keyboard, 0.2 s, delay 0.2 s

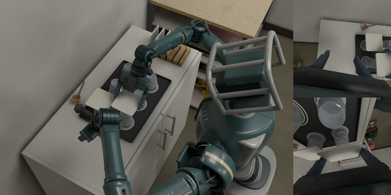R -45 1080 786, -31 77 -55, 88 1 -48, 101. L -174 1011 604, -39 87 31, 62 0 78, 76. Base. Camera 2002, 2 80 60, 100 -3 0

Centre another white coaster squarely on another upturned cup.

R> a4 f11 s11 x10
